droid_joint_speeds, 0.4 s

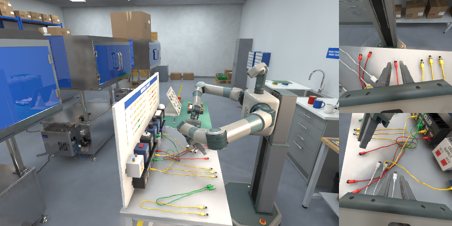R joints 96 32 -114 120 -115 34 28, 545 20 887, 19 58 -79, 95 -31 0, 30. L joints 86 44 -100 105 -59 90 -109, 433 204 889, -61 -14 -78, -23 97 0, 30. Torso joints 676. Base. Camera 543 1384 1623, 11 -93 -35, -99 -12 0

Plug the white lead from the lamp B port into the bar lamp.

[-0.22, -0.11, 0.02, -0.17, -0.17, -0.02, 0.02, 0.76, 0.00, 0.00, 0.00, 0.00, 0.00, 0.00, 0.00, 0.77, 0.001, 0.000, 0.000, 0.000]
